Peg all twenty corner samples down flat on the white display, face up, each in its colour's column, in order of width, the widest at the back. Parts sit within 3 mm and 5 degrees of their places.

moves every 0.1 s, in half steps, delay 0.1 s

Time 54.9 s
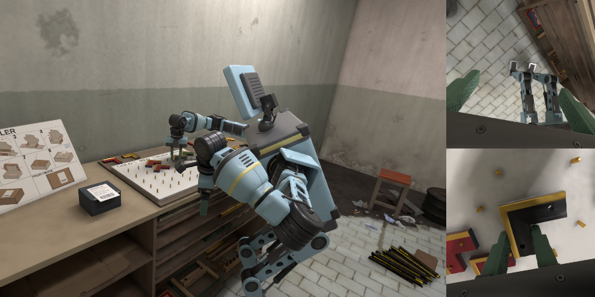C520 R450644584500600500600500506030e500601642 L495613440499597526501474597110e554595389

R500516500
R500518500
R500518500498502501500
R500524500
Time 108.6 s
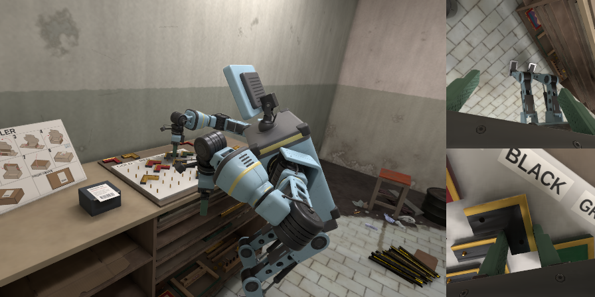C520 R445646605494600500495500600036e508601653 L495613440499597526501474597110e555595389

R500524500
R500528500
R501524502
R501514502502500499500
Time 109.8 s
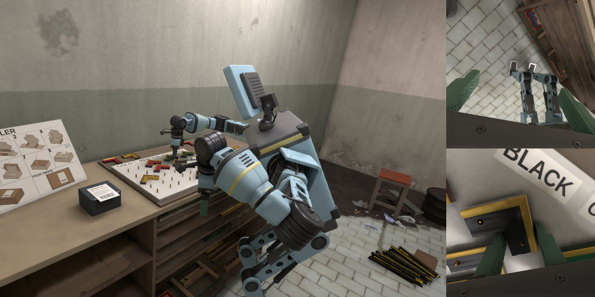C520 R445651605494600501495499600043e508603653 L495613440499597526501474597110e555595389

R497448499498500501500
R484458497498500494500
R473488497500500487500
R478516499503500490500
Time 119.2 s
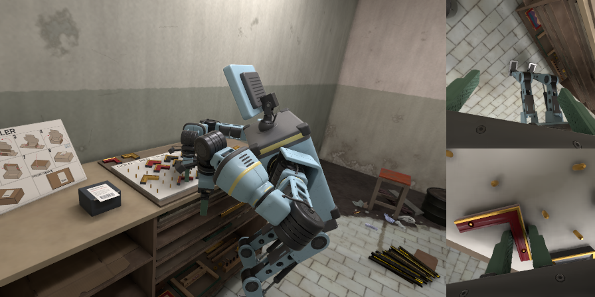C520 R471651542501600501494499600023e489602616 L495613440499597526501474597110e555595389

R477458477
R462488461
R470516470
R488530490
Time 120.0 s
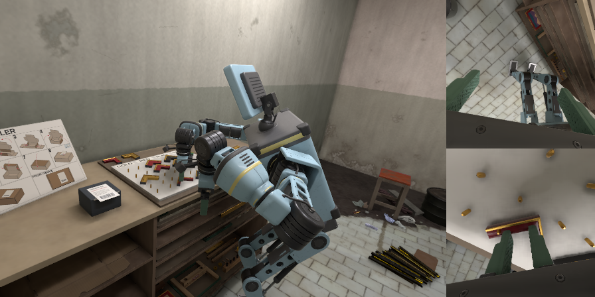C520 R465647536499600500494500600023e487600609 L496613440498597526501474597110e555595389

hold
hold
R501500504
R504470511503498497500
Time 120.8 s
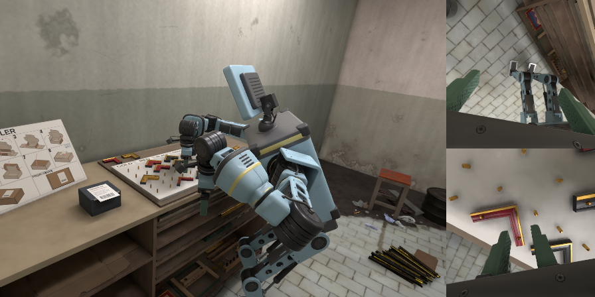C520 R469638546500600501488499599036e489596616 L495613440499597526501474597110e554595389

R539492601500482500500
R543498599499480498500
R545500601501480497500
R543500601502482499500e561500593
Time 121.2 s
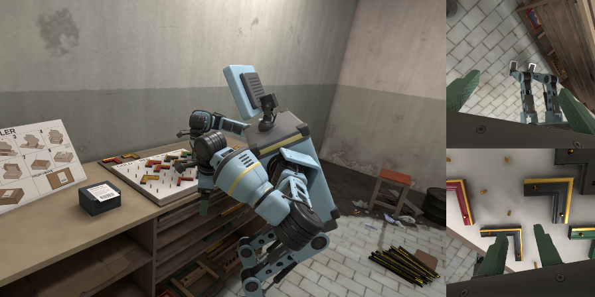C520 R478636568500600500474500596037e497596638 L495613440499597526501474597110e555595389

R544502599500482500500
R546500598499482498500
R546500598501482497500
R544500599502480499500
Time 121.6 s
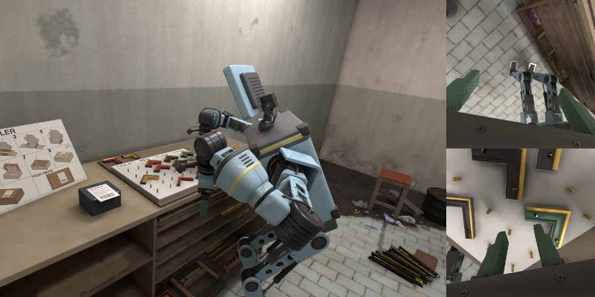C520 R488636589500600500461500592037e512597658 L495613440499597526501474597110e555595389

R546500598500480500500
R548500597499482498500
R548500596501482497500
R548500596502482499500
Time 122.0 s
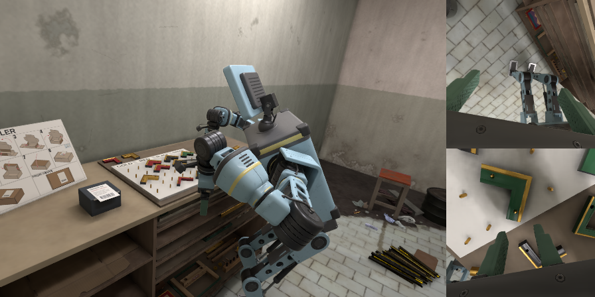C520 R498636610500600500448500586037e535599673 L495613440499597526501474597110e555595389

R550500597500482500500
R551500594500482500500
R551500594502480499500
R551500594500480500500e621502500
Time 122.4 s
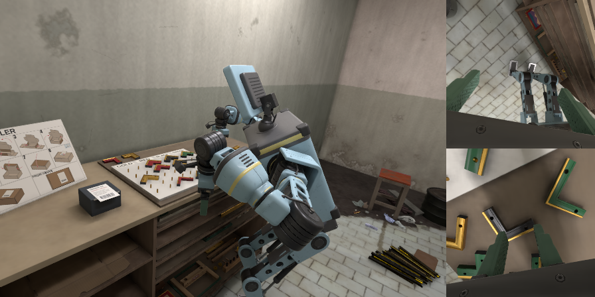C520 R509636631500600500437500578037e563598680 L495613440499597526501474597110e555595389

R551500594500482500500e616506490
R553500593500482500500
R554502595501480497500
R553506593501480497500
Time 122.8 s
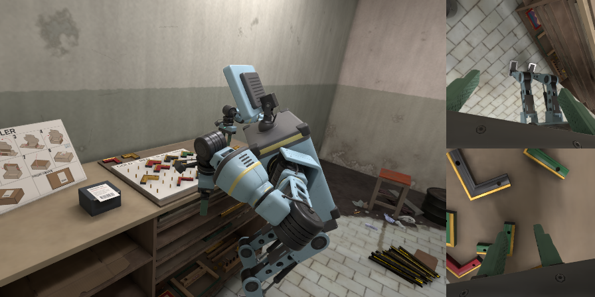C520 R521636652500600500427500568037e589598679 L495613440499597526501474597110e555595389

R552512592500480500500e582484468
R552516592500480500500e578486468
R551518588502482499500e562496471
R549516582502482499500e544500475
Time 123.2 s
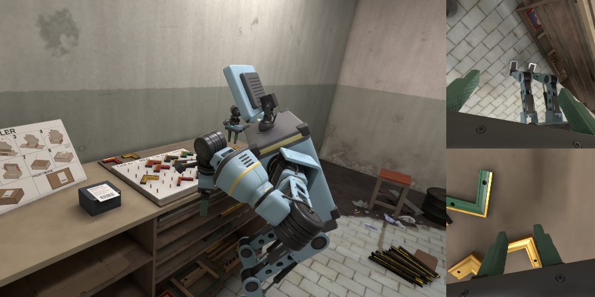C520 R532639672500600500418500557037e607596672 L495613440499597526501474597110e555595389

R538510563500486500500e530502483
R526504544500490500500e516502490
R513502523
hold
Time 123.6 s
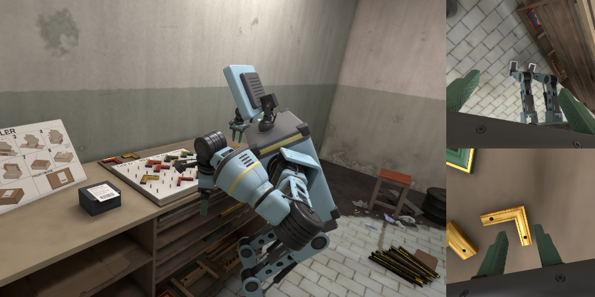C520 R540641684500600500413500549037e614597668 L495613440499597526501474597110e555595389

hold
hold
hold
R503516508
R505532513
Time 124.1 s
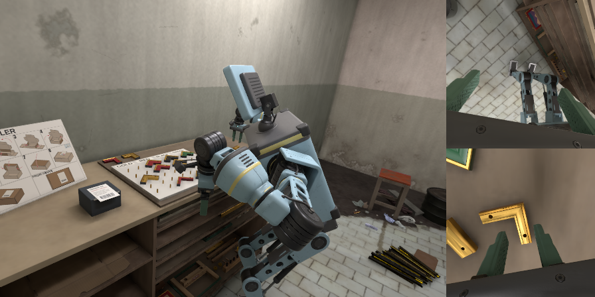C520 R540641684500600500413500549037e614597668 L495613440499597526501474597110e555595389

R507544512
R503548508
R501540502e504510499
R500528500
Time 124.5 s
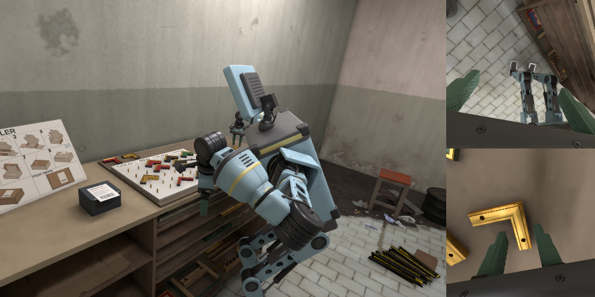C520 R541650687501600500413500549037e615597667 L495613440499597526501474597110e555595389

R500514500
hold
hold
R500500500500502500463
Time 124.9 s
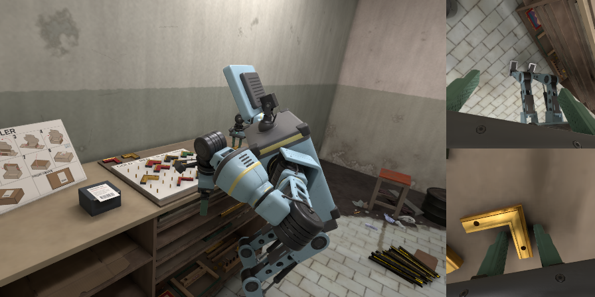C520 R541653687500600500413500549037e615598667 L495613440499597526501474597110e555595389

hold
hold
hold
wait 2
R500486500
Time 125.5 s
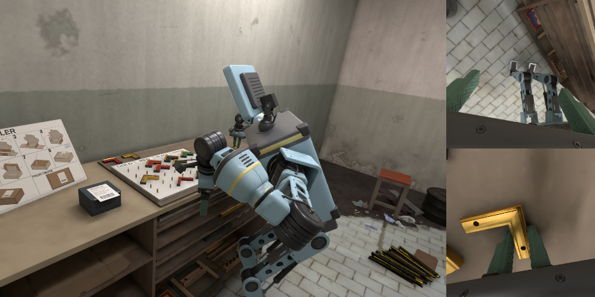C520 R541653687500600500413500550020e616598667 L495613440499597526501474597110e555595389

R499464498
R493440488e497498503
R480424469500504500500e484492510
R466428447500510500500e473468514
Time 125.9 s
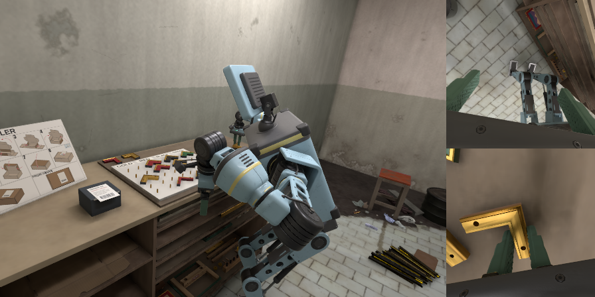C520 R541648686500600500413500550020e615597667 L495613440499597526501474597110e555595389

R454446427500514500500
R446466415500516500500
R444486410500516500500
R442496406498516501500
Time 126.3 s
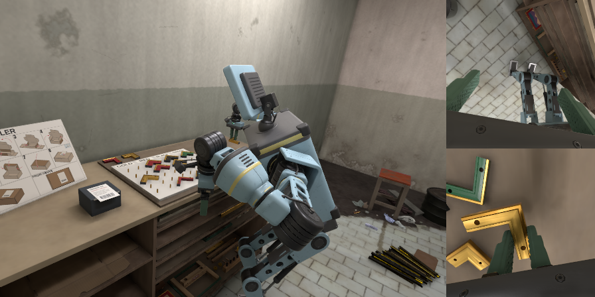C520 R531634671500600501418499558020e607592672 L495613440499597526501474597110e555595389

R441500407498516501500
R441500407498518501500e402512529
R441500407500518500500e388520526
R441500407500518500500e380526520
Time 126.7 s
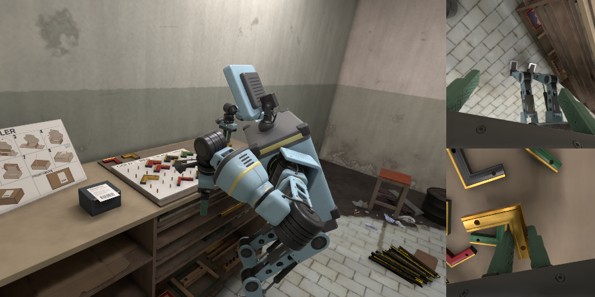C520 R518633651500600501426500567020e589593678 L495613440499597526501474597110e555595389

R442502406500518500500
R442500406498518501500
R443500408498516501500
R441500409500516500500
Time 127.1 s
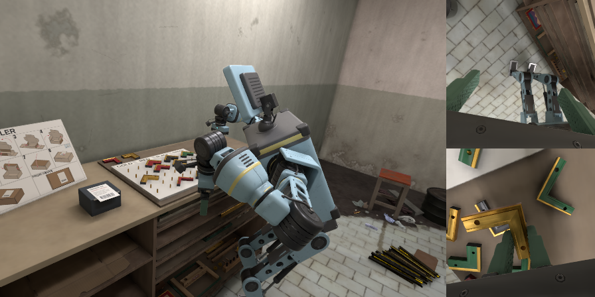C520 R507633633500600501434500575020e561598680 L495613440499597526501474597110e554595389

R441500407500518500500e371516462
R440500405500518500500e378506451
R441500407499516503500e393496445
R443500408499516503500e403484439
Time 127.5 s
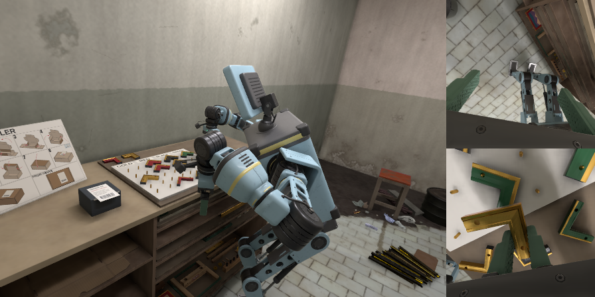C520 R493633610501600500445500584020e532602672 L495613440499597526501474597110e554595389

R443500408500518500500e411476437
R442500406500518500500e416468428
R443500408498516501500e426474425
R443500408499516503500e430486419
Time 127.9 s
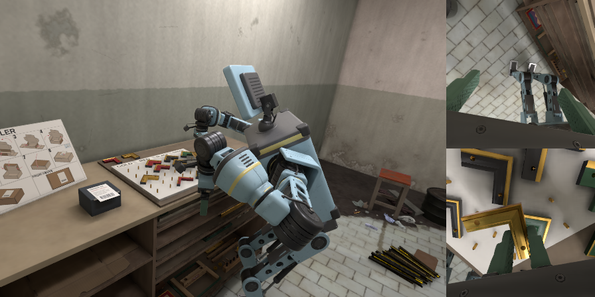C520 R480634590501600501457500590020e512597657 L495613440499597526501474597110e554595389

R441500407499516503500e434494413
R441500409500516500500e442490410
R443500408500516500500
R442502406498516501500
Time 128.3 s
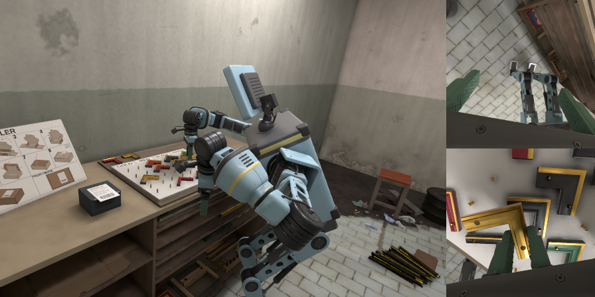C520 R467634570501600501468500595020e498594639 L495613440499597526501474597110e554595389

R441504407499518503500
R441508407499518503500
R441516407499516503500
R444520410498516501500
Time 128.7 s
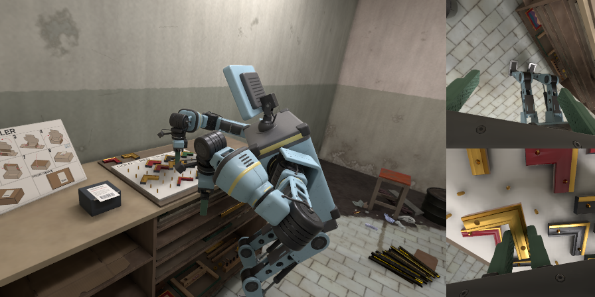C520 R455635550500600500481500598020e489593617 L495613440499597526501474597110e554595389

R445520414498516501500
R452514428500512500500
R466508447501508502500
R478504468499506503500
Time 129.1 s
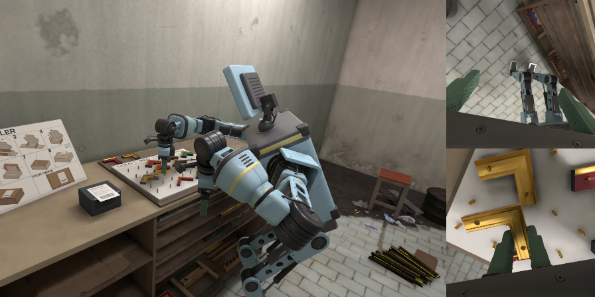C520 R443638532501600500492500600020e487594594 L495613440499597526501474597110e554595389

hold
R497500499
hold
hold
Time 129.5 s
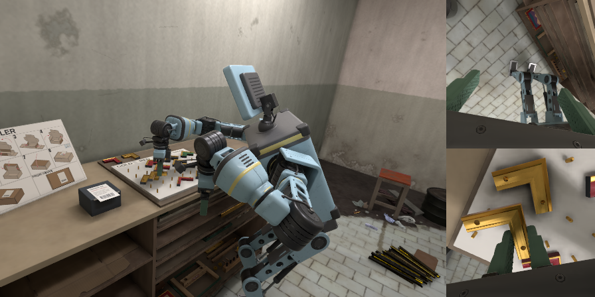C520 R441639528500600500495500600020e487593588 L495613440499597526501474597110e554595389

R500506500499500504500
R499512503499500509500
R501518502499500509500
R500522500498500507500
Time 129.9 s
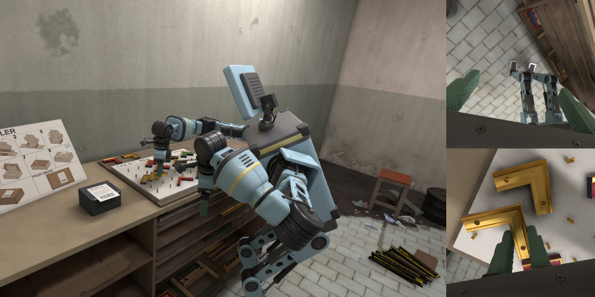C520 R440640528497600500495500600020e487594590 L495613440499597526501474597110e555595389

R500520500
R500516500501500502500
R500514500
R500516500
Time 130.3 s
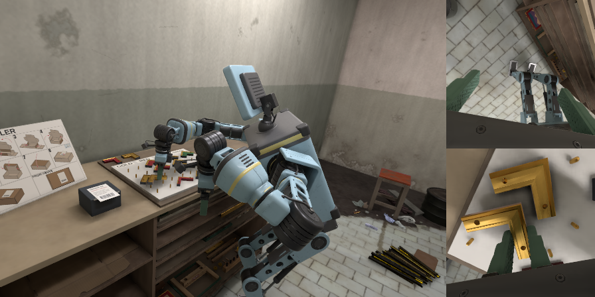C520 R440644528493600499495500600020e487596592 L495613440499597526501474597110e555595389

R500518500
R500520500
R500526500502500499500
R500530500502500499510
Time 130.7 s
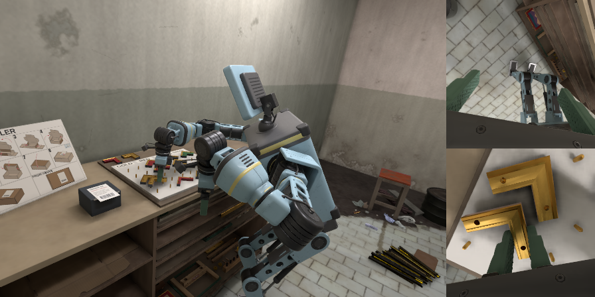C520 R441647528493600499495500600020e487598592 L495613440499597526501474597110e554595389

R500524500502500499507
hold
hold
R498498501
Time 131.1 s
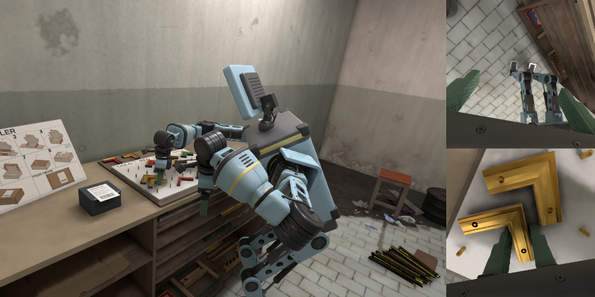C520 R441651528493600500494499600027e486599592 L495613440499597526501474597110e554595389

R498472501500500500500
R497448497
R486458486498500494500
R473486474500500487500
